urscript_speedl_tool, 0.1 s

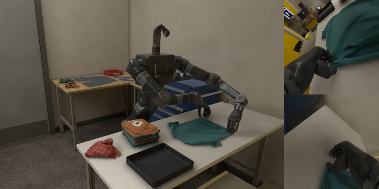R 503 660 1611, 4 100 3, 88 -5 48, 26, tips 15 26 124, 21 67 125, 4 67 125, -12 68 121, -27 70 109. L 637 659 1369, 0 100 -1, 66 1 75, 26, tips 15 -27 124, 21 -67 125, 4 -67 125, -13 -68 122, -28 -70 110. Base. Camera 1482, 0 29 96, 100 -2 0

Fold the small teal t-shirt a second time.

speedl(in_tool([0.005, 0.033, 0.002, -0.10, -0.02, 0.00]), a=5) # right
rq_move(186) # right
set_thumb([0.000, 0.000, 0.000]) # right
set_index([0.000, 0.000, 0.000]) # right
set_middle([0.000, 0.000, 0.000]) # right
set_ring([0.000, 0.000, 0.000]) # right
set_little([0.000, 0.000, 0.000]) # right
speedl(in_tool([-0.011, 0.041, 0.003, -0.15, 0.00, 0.00]), a=5) # left
rq_move(188) # left
set_thumb([0.000, 0.000, 0.000]) # left
set_index([0.000, 0.000, 0.000]) # left
set_middle([0.000, 0.000, 0.000]) # left
set_ring([0.000, 0.000, 0.000]) # left
set_little([0.000, 0.000, 0.000]) # left
set_base([0.000, 0.000, 0.00])
